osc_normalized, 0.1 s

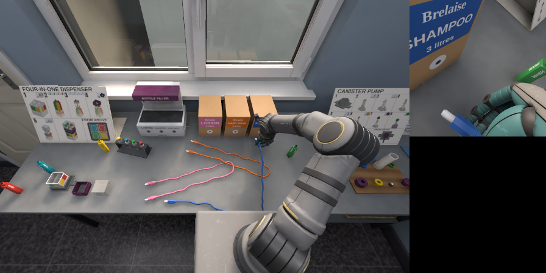R 515 -110 70, 12 41 -91, 13 -91 -39, 10, tips 13 29 104, 20 53 105, 5 49 105. Base. Head 0 52. Camera 15 158 773, 62 0 -79, 0 -100 0

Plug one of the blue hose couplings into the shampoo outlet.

[0.014, -0.054, -0.028, 0.012, 0.009, -0.042, 1.00, 0.000, 0.013, -0.006, 0.001, -0.006, -0.003, 0.000, 0.000, 0.000, 0.000, 0.000, 0.000, 0.000, 0.000]
